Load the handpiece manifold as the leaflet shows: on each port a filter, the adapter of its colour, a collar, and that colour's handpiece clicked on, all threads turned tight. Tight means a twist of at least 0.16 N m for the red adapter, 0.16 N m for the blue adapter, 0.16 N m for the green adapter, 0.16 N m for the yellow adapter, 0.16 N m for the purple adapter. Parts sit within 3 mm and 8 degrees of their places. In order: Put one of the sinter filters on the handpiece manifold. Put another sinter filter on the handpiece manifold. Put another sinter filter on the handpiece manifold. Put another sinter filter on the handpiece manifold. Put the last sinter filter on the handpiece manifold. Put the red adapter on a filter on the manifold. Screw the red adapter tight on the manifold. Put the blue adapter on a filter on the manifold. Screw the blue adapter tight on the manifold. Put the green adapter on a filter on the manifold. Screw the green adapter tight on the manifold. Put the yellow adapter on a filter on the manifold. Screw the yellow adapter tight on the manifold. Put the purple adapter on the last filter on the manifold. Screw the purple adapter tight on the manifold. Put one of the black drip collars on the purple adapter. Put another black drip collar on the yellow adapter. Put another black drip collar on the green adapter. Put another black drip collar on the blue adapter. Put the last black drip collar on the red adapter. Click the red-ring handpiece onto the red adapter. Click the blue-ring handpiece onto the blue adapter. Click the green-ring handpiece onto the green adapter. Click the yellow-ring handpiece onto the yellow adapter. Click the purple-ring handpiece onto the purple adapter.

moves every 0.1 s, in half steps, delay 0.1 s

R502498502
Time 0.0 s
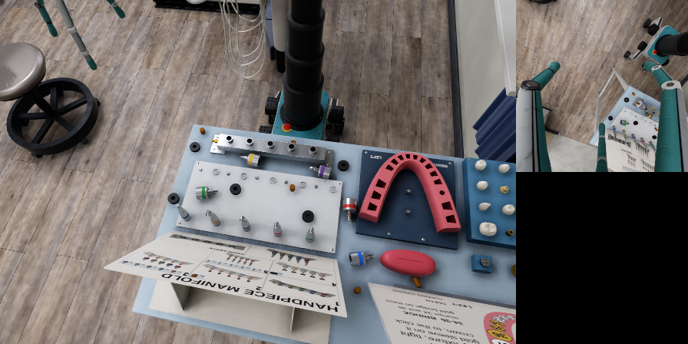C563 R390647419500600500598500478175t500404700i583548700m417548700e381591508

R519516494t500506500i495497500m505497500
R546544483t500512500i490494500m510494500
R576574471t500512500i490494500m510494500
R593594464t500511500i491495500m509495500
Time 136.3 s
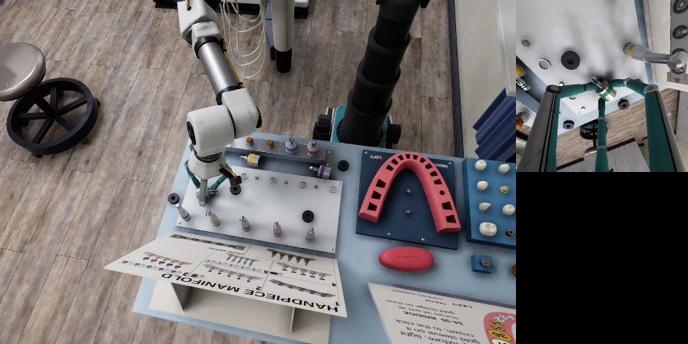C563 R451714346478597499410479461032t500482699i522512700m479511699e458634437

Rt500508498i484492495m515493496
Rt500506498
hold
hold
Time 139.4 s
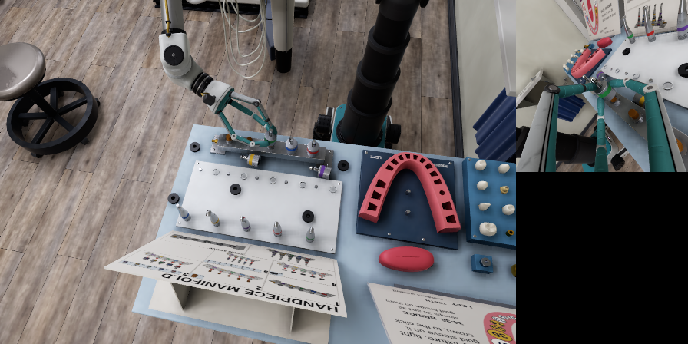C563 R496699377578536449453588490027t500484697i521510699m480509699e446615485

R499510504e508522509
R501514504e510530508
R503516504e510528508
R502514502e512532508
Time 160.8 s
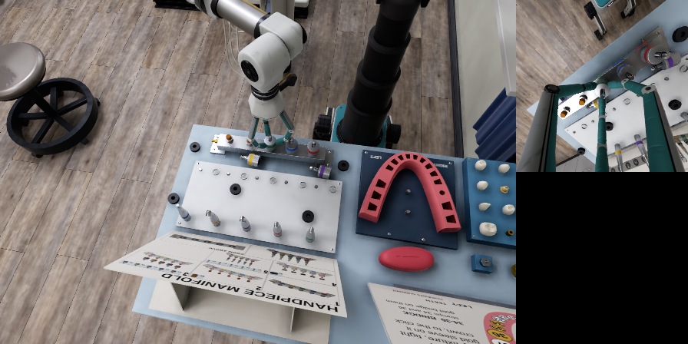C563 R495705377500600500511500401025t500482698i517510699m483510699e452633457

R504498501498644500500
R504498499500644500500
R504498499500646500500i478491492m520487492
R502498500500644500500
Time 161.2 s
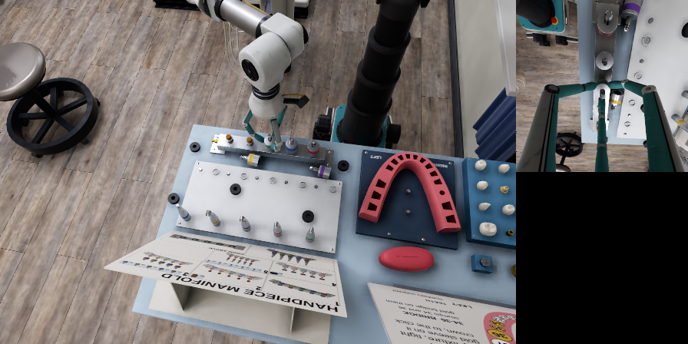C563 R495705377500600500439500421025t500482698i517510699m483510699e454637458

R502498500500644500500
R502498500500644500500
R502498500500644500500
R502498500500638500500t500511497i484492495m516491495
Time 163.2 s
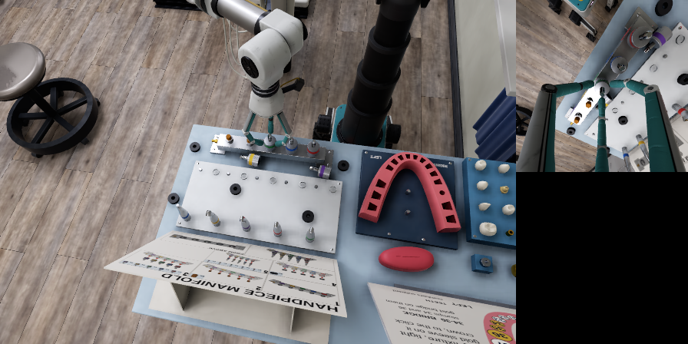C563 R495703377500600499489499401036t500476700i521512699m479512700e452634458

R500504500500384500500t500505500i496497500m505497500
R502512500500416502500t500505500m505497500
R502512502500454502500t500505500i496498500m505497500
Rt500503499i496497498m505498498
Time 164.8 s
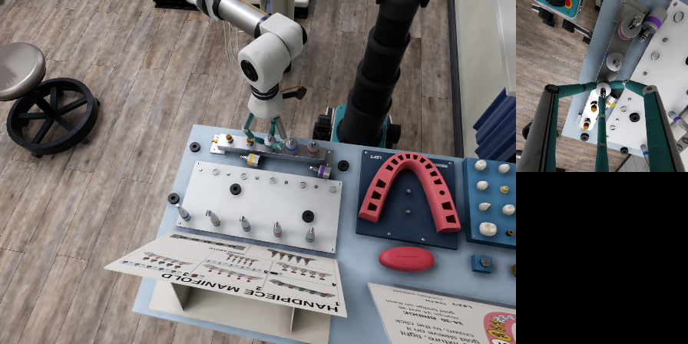C563 R494705377500600500458500409024t500483698i518511699m485509699e453636458

R506498499498556500500
R506498499500548500500
R506498497500548500500
R506498497500548500500
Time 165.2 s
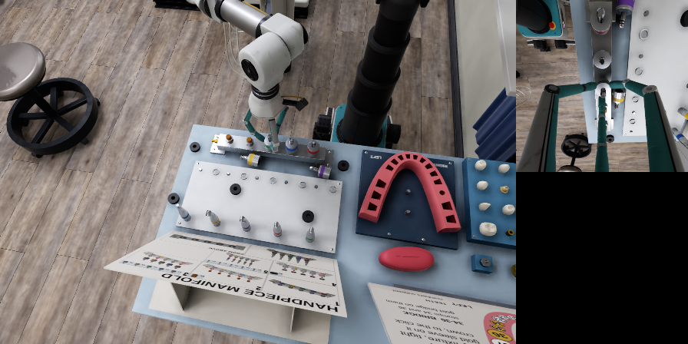C563 R495705377500600500429500430024t500483698i518511699m485509699e454638459

R506498497498546500500
R506498497498546500500i467476484m534485485
R506498497500546500500
R504498497500548500500
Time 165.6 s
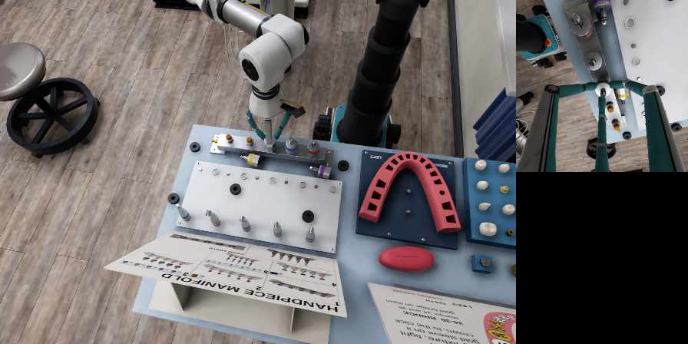C563 R495705377500600500412500452025t500483698i518511699m485509699e456641459

R504498497500548500500
R504498497498546500500i464478483m533482485
R504498497498546500500i463482483m531480485
R503498495498546500500i462484483m529478485
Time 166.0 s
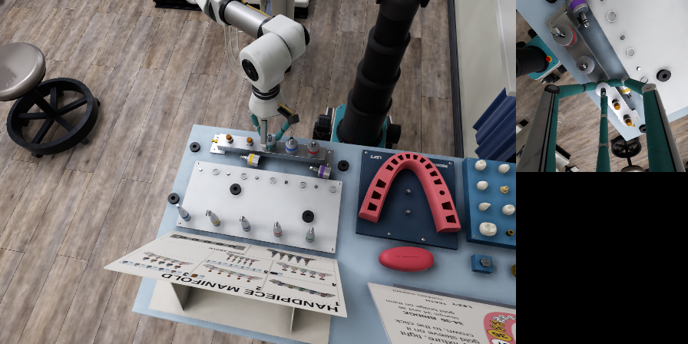C563 R495705377500600500402500478025t500483698i521506699m488513699e457643459

R503498495500546500500i460485483m529476485
R503498495500546500500
R504498497500548500500
R502498498498548500500t501524491i461486483m529476484
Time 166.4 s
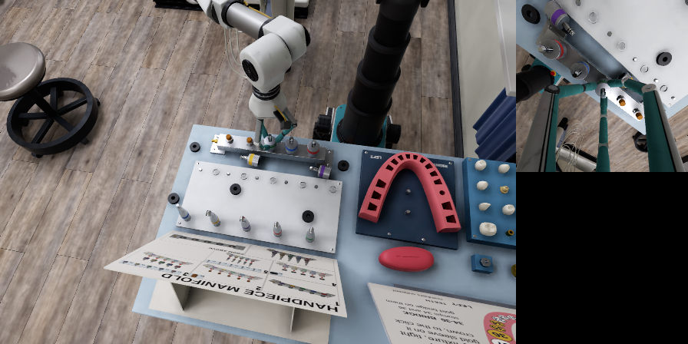C563 R495705377500600500400500505024t500483698i520507699m487512699e459646459

R502498498498548500500e505508505
R502498498498546500500t501524491i461487483m528474484
R502498498500548500500t501524491i460488483
R502498498500546500500t501524491i459489483m527472485
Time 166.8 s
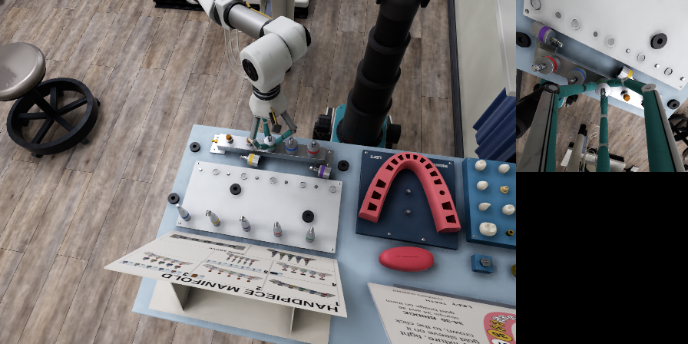C563 R495705377500600500405500533024t500483698i520507699m487513699e460648460

R502498498500538500500
R502498498498528500500t501524491i459491483m526470484
R502498502500494500500t501524491i458492483m526469484
Rt501524491i458493483m525469484
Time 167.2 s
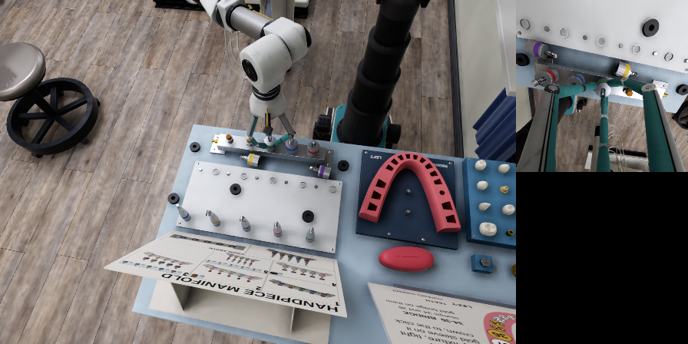C563 R495705377500600500414500550024t500483698i520506699m487513699e462650460

Rt501524491m525468484
Rt501524491
Rt501524491i458492483
Rt501516495i474491491m520483491
R502498502500500500500t500504499i493499499m504495499
Rt500499500i500501500m499500500
R502498502t500499500i500501500m498500500
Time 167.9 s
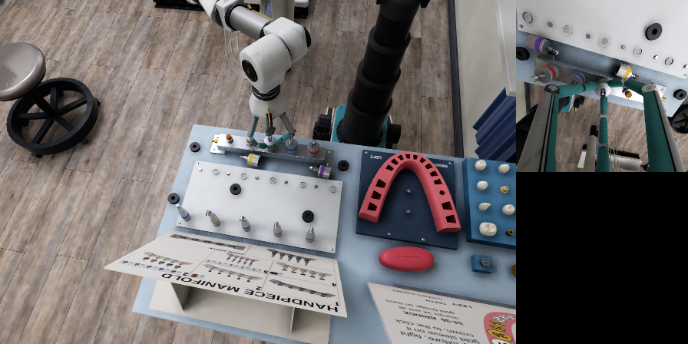C563 R495705377500600500410500544025t500483698i520507699m486513699e462650460

Rt500498500i501502500m498500500
Rt500498500m498500500
R502494502
R502482502
R502468500500496500500t500497500i502502500m497501500
R497450496502478498500t500495500i503503500m495501500e473462489
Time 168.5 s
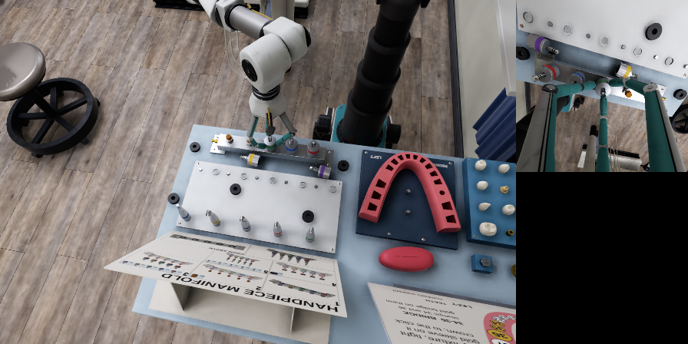C563 R495704377500600501410500544032t500479698i522510699m483514699e462649460

R491442494503452493500t500495501i502503500m495500500e452424483
R482444489504420489500i500502500m496500500e442404483
R475456488503398485500e455418486
R473470487502384481500t500499500m499500500e471444489
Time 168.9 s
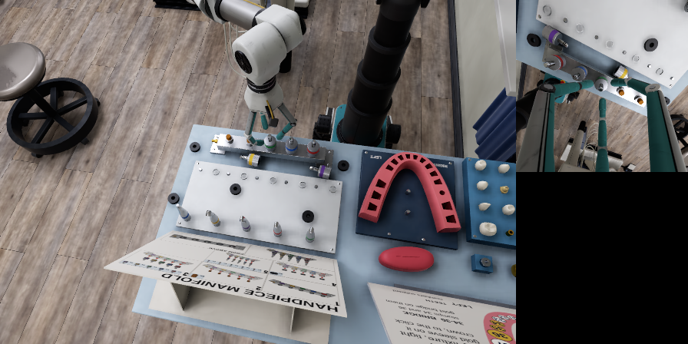C563 R494697376502600502404501527040t500474699i524513699m478514699e455639456

R473478485500380478500
R473484485497380476500
R472488483495380474500
R473494485491382475500
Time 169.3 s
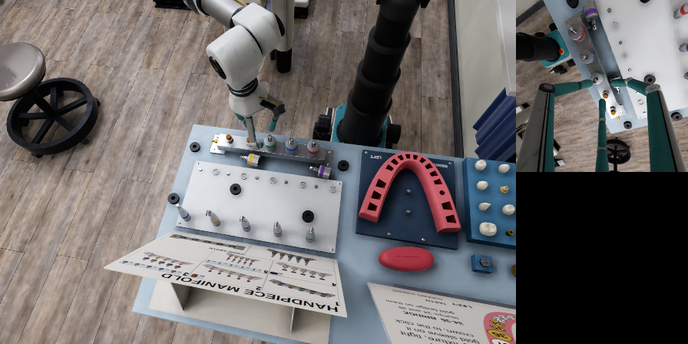C563 R489691373512599508414514451042t500472699i524513699m476514700e452631454

R473500485489382474500
R475506485486382470500
R475514485484382469500
R475526485481384467500
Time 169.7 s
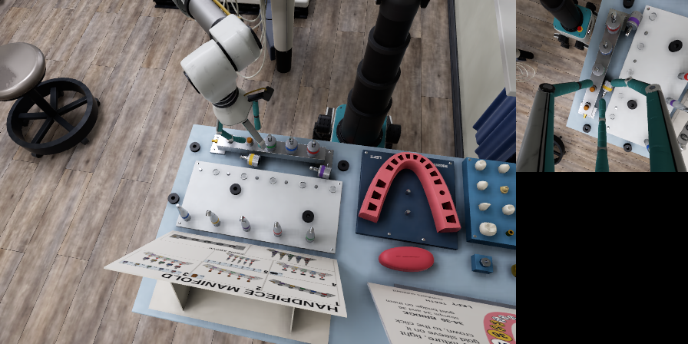C563 R484691371520597514471520406042t500472699i524513699m476514700e451630450

R473536485479384465500
R473548485475386464500
R477558486475392466500
R487566494478414472500
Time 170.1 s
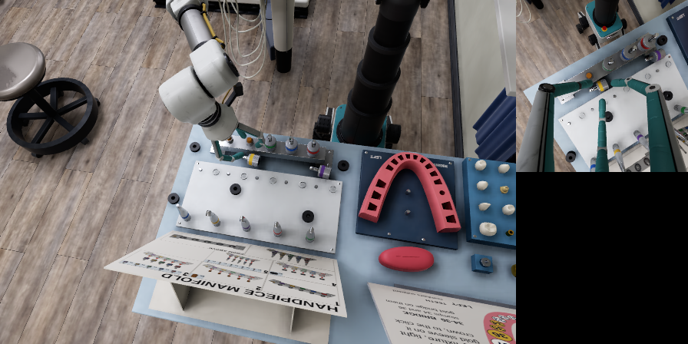C563 R480697368529593520543506410042t500472699i524513699m476514700e453632445

R498562500484438479500
R503540504490466490500
hold
hold
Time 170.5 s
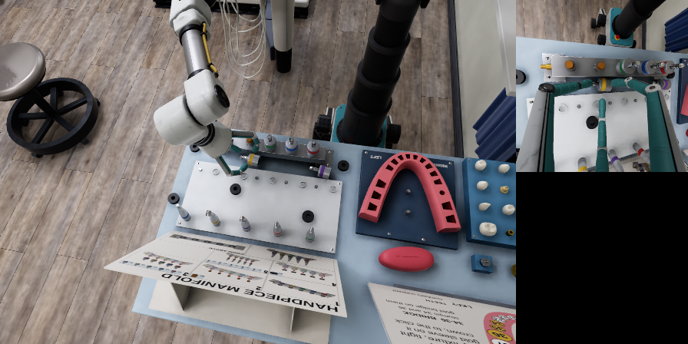C563 R478708367534591524576488436042t500472699i524513699m476514700e456635442

hold
hold
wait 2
R509510504496502503500t500501500m500499500
R516524509495504505500
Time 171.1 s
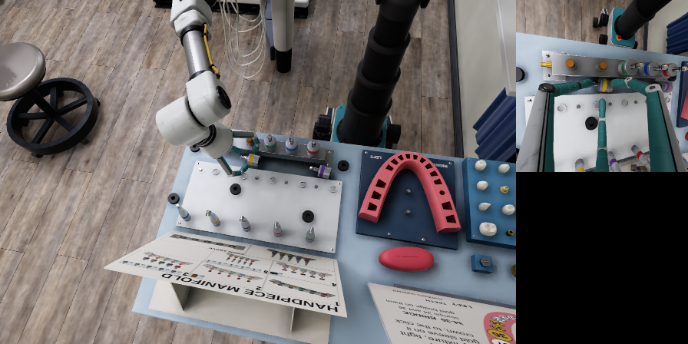C563 R478708367533591524577488437042t500472699i524513699m476514700e456636443

R519534513
R514532511
R509522506
hold
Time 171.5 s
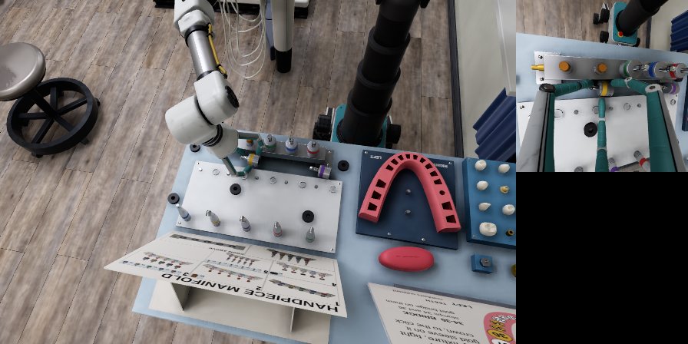C563 R480714369532592521576489436041t500473699i524513699m476513700e456637445

hold
Rm498501501
Rt500505500i495498500m503498501
Rt500511500i491495500m507495501
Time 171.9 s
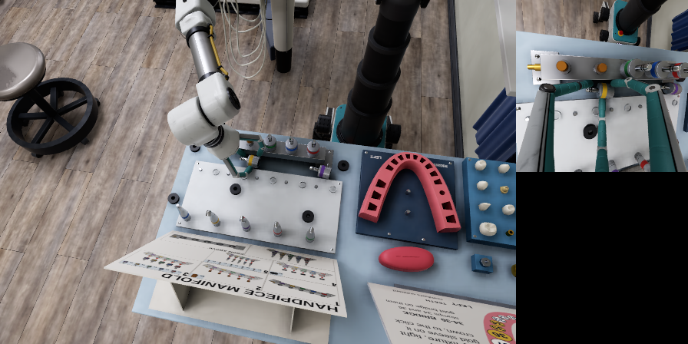C563 R481715369532593521576488436039t500473699i523513699m479513698e457638445

Rt500512500i490494500m508495501
Rt500500499i498499499m500499500
R503502504t500502498i493497497m505496498
Rt500506497i488494495m511493496
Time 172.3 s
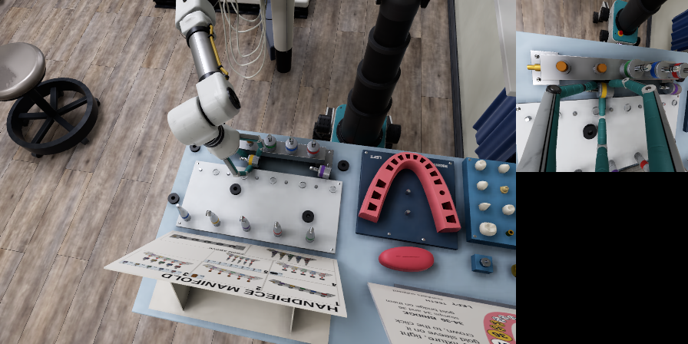C563 R481715369532593521576488436029t500482700i520510701m481512700e457638446

R503500504500500502500t500509497i485493495m513492495
hold
hold
Rt500504499m514493496
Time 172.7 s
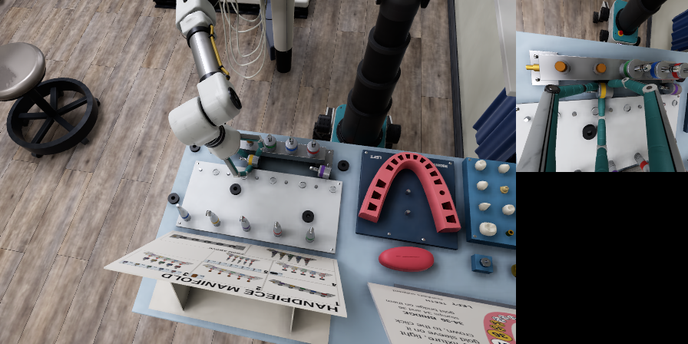C563 R481715369531593521576488436026t500485697i520509699m480510699e457638446

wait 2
R496490501
R494482499
R491472496t500503499i489497497m512495497
R493470495t500501500i495502499m511496497
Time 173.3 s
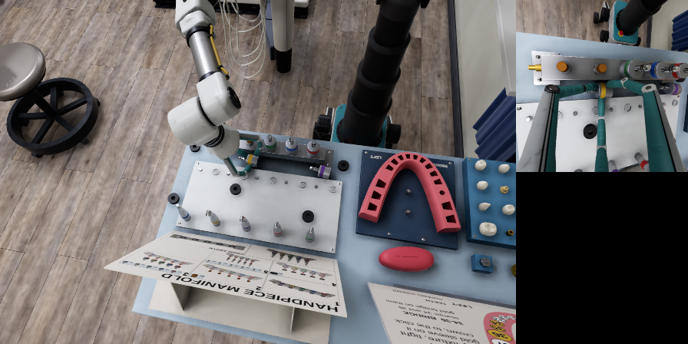C563 R480714369531593521576489436024t500485697i517506698m480510699e456637445

R497476496
Rm511495497
Ri493499498m510495497
hold
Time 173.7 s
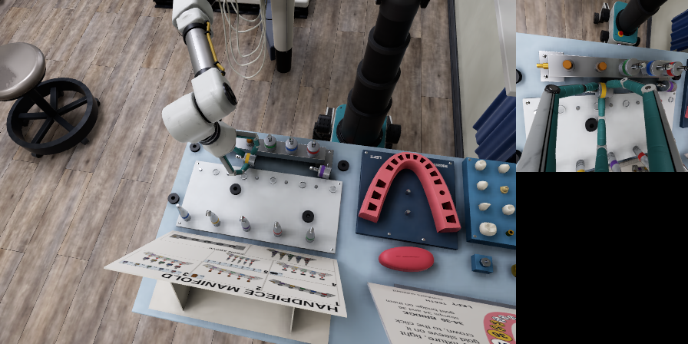C563 R479710368531593521576489436025t500484698i517507698m480511699e456636445

hold
R501478506506526499500
R500458510510556498500
R495448517520586496500
R496450521525604493500
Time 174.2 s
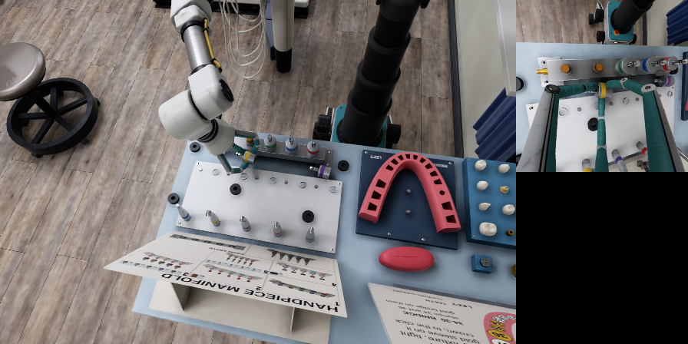C563 R479708368534592519567491426025t500484698i517506698m480510699e455635447

R496460521532612488500
R496468521538614485500e475466560
R496476521543612479500
R496480521548610476500t500503499i492499498m511495497
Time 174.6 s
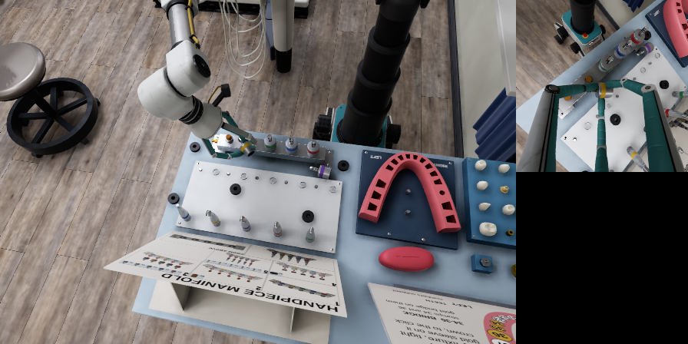C563 R479700371548587508507505400025t500484698i517506698m480510699e450630457

R498486521552606474500t500504499i490498498m513494497
R498488521555604471500t500503499i492499498m511495497
R498492521561600466500t500503499i490498497m513494496
R496494521564598463500t500504498i489497496m514493495
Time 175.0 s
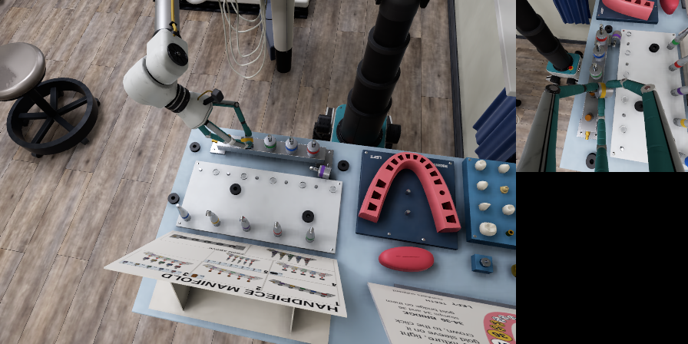C563 R479697373563578496449537422024t500484698i517506698m480510699e447624466

R498496519567592458500
R498496519571588458500t500504499i489498497
R498496521574582453500
R500500520576578453500
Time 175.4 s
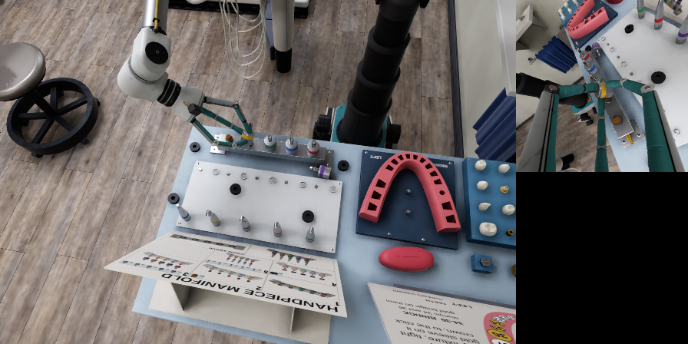C563 R479696376575565485434573482024t500485697i517506698m480510699e446620472

R499514516567564456500t500502500i491500498m512495497
R501528514554548465500t500503499i490499497m514494496
R502526510532526477500t500504499i489498497
Rt500501499i493501498m510496497
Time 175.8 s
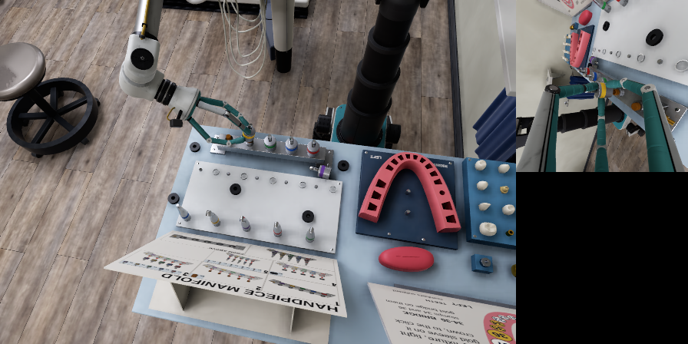C563 R479697378583551477460583539024t500484698i517506698m480510699e446620474

hold
R504498501t500501500
Ri494500499
hold
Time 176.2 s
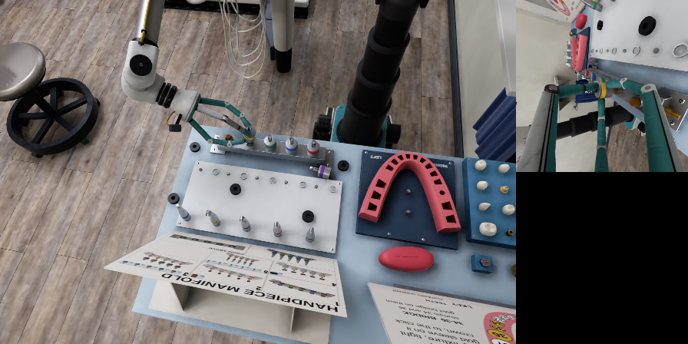C563 R479699379584549476466582546024t500484697i517506698m480510699e446622474

hold
hold
R502500502
R500502502
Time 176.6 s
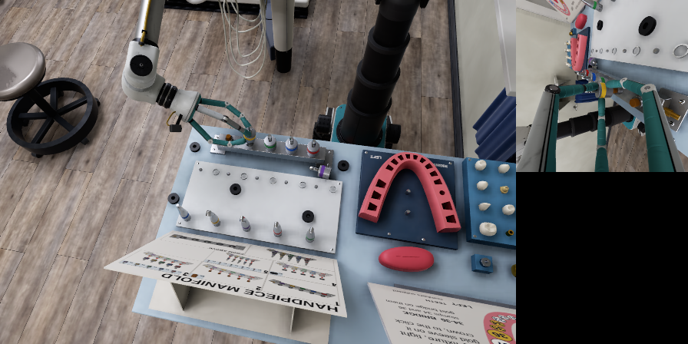C563 R479699379584549476465582546024t500484698i517506698m480510699e446622474

R500508502
R501512504
R503516504
R502516502
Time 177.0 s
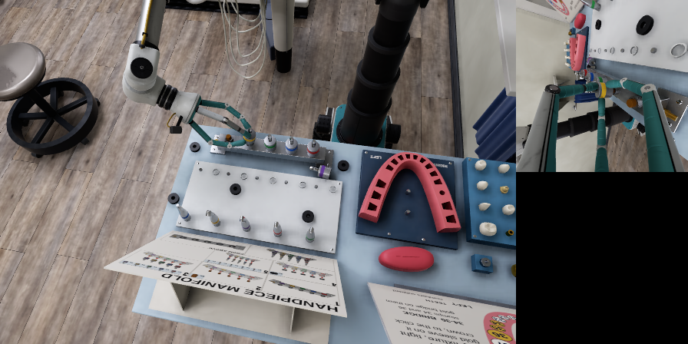C563 R479701379584549476465582546024t500484698i517506698m480510699e447623473

R502516502500502500500
R502514502
hold
R502502502
